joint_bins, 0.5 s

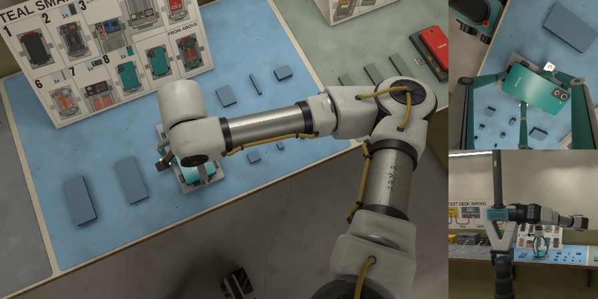R joints 69 50 -82 130 72 -93 80, 451 -153 29, 0 -1 -100, 100 -2 0, 83, tips 0 -46 199, 42 25 200, -42 25 199. Torso joints 359. Base. Camera 115 -80 993, 33 -14 -93, -42 -91 -1

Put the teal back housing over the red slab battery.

127 128 127 128 127 129 128 101 128 123 129 137 132 129 119 131 129 128 128 128 128
